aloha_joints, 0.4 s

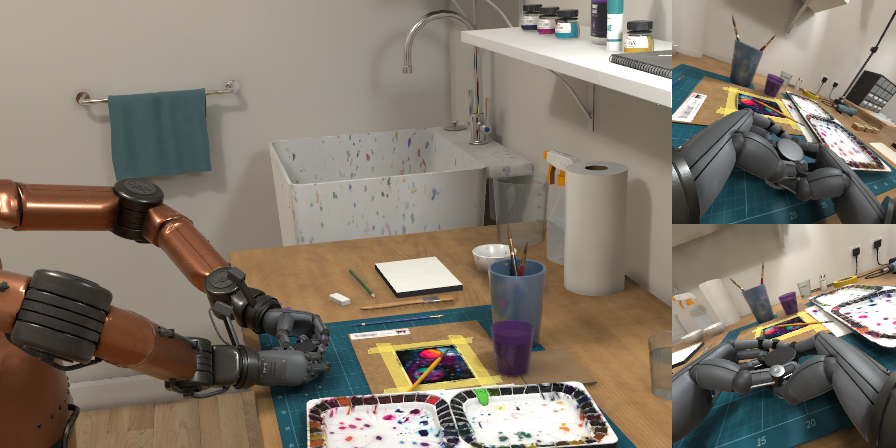R joints 46 72 41 112 -20 -45 17, 583 -91 26, 49 78 -38, 85 -53 1, 19, tips 16 22 104, 19 49 104, 6 58 104, -9 37 47. L joints 33 88 53 93 -29 -15 12, 581 -106 49, 4 -96 -29, -100 -4 0, 22, tips 13 -14 104, 14 -58 105, 5 -38 61, -8 -34 54. Torso joints 19. Camera 435 -1484 656, 14 95 -28, 99 -16 -6
[0.571, 1.544, 0.933, 1.618, -0.511, -0.266, 0.216, 0.27, 0.013, -0.014, 0.104, 0.014, -0.058, 0.105, 0.005, -0.038, 0.061, -0.008, -0.034, 0.054, 0.796, 1.256, 0.715, 1.952, -0.357, -0.789, 0.288, 0.24, 0.016, 0.022, 0.104, 0.019, 0.049, 0.104, 0.006, 0.058, 0.104, -0.009, 0.037, 0.047, 0.019]

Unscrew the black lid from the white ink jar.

[0.467, 1.498, 0.823, 1.750, -0.277, -0.737, 0.176, 0.05, 0.020, -0.066, 0.075, 0.020, -0.018, 0.081, 0.005, -0.040, 0.057, -0.008, -0.034, 0.051, 0.789, 1.265, 0.713, 1.945, -0.354, -0.790, 0.287, 0.05, 0.012, 0.066, 0.077, 0.017, 0.035, 0.097, 0.004, 0.034, 0.090, -0.009, 0.036, 0.047, 0.018]
